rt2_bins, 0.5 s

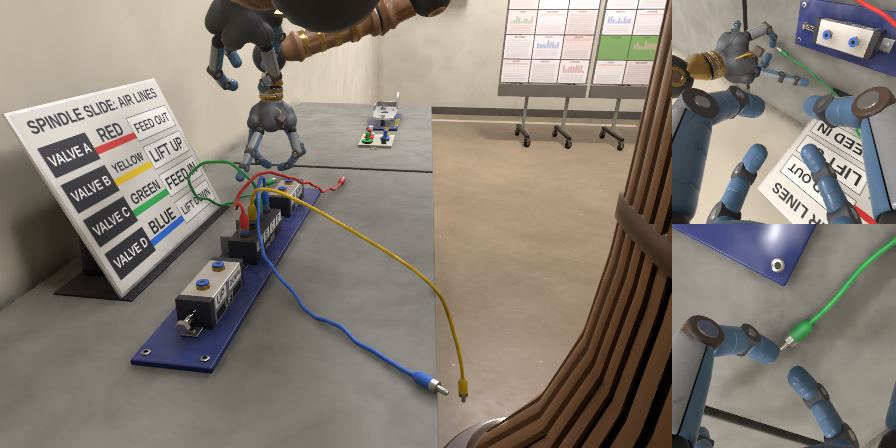R 733 -415 37, 0 1 -100, 95 -31 0, 20, tips 0 -20 163, 146 0 158, 0 20 162, -146 0 158. L 694 -145 310, 18 -62 -77, -76 41 -51, 60, tips 0 40 179, 40 0 179, 0 -40 179, -40 0 179. Base. Camera 359 855 414, 15 -91 -38, -99 -16 0

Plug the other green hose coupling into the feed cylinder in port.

0 129 128 115 126 128 130 228 128 128 128 128 128 128 128 128 128 128 128 128 128 128 128 128 128 128 176 128 128 128 128 128 128 128 128 128 128 128 128 128 128 128
